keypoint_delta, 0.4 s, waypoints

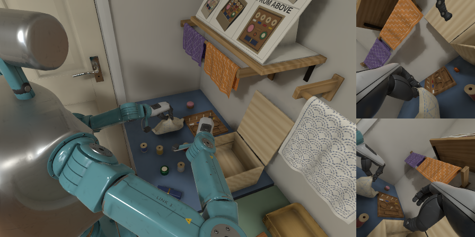R 112 592 582, 14 86 49, 25 -51 82, 48, tips 15 16 125, 22 78 126, 4 78 125. L -28 665 748, 38 87 30, -69 48 -54, 0, tips 13 -46 123, 22 -50 126, 4 -49 126. Base. Camera 807, 1 67 75, 100 -2 0

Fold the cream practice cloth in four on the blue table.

R511498493502497508496500501t500500500i500500500m500500500 L506525479488506489489509490t507467480i496526486m502514492 B500500500
